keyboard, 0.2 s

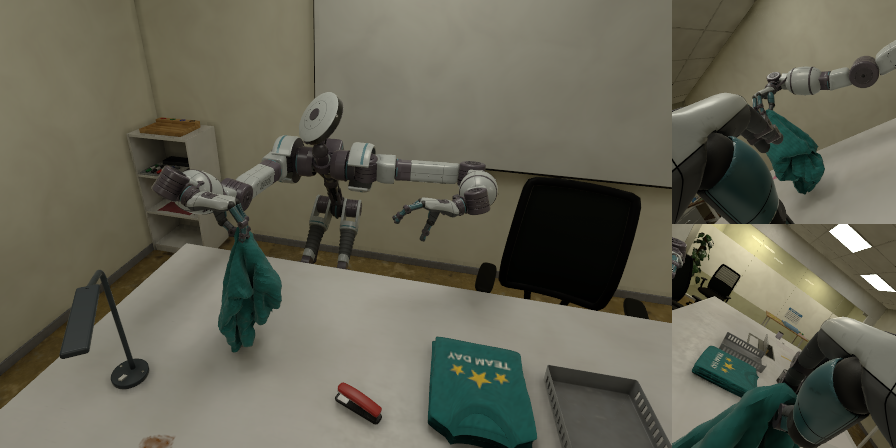R -275 618 1034, 45 87 -19, 81 -49 -33, 1, tips 24 50 151, 28 72 155, 6 71 155. L 280 716 1266, -63 76 -15, 75 65 16, 119, tips 22 14 152, 30 -130 154, 6 -130 154. Base. Camera 1051, 1 49 87, 100 -1 0

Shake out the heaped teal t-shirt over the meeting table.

R> d2 f33 w7 i1 j1 x1
